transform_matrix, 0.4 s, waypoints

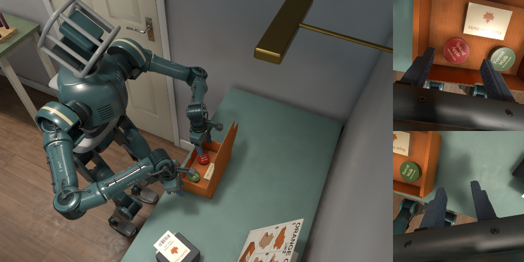R 508 -156 974, 22 17 -96, 50 -86 -4, 35. L 479 95 907, 19 0 -98, 1 -100 1, 67. Base. Camera 867 -659 2061, -31 55 -78, 89 46 -3
right matrix: 0.838 0.501 0.216 0.508 0.475 -0.865 0.165 -0.156 0.269 -0.036 -0.962 0.974; gripper: 0.035
left matrix: 0.983 0.007 0.186 0.479 0.008 -1.000 -0.004 0.095 0.186 0.006 -0.983 0.907; gripper: 0.067
base: 0.000 0.000 0.000

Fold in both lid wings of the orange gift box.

right matrix: 0.560 0.814 0.156 0.532 0.765 -0.580 0.279 -0.134 0.317 -0.037 -0.948 1.011
left matrix: 0.907 -0.371 0.197 0.497 -0.356 -0.928 -0.108 0.134 0.223 0.028 -0.974 0.957; gripper: 0.059
